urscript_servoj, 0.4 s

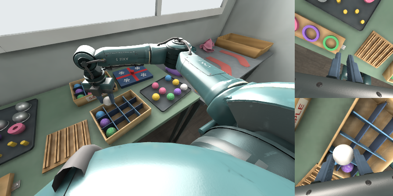R joints 89 17 -88 90 -91 93 -73, 456 -22 100, -1 -1 -100, -56 -83 1, 44. L joints 127 78 -107 112 -76 105 -126, 370 379 224, 0 0 -100, 33 -94 0, 15. Torso joints 410. Base. Head -29 48. Camera 98 -39 456, 58 -33 -74, -49 -87 0
servoj([1.5468, 0.2998, -1.5292, 1.5771, -1.5847, 1.6160, -1.2722]) # right
rq_move(154) # right
servoj([2.2146, 1.3545, -1.8713, 1.9476, -1.3195, 1.8289, -2.1996]) # left
rq_move(221) # left
set_torso([0.410])
set_base([0.000, 0.000, 0.0000])
set_head([-0.5141, 0.8368])

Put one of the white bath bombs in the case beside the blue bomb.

servoj([1.4942, 0.2902, -1.5699, 1.5648, -1.6441, 1.5615, -1.2736]) # right
rq_move(161) # right
servoj([2.2152, 1.3556, -1.8710, 1.9489, -1.3194, 1.8294, -2.1990]) # left
set_base([0.000, 0.000, -0.0002])
set_head([-0.5123, 0.8368])
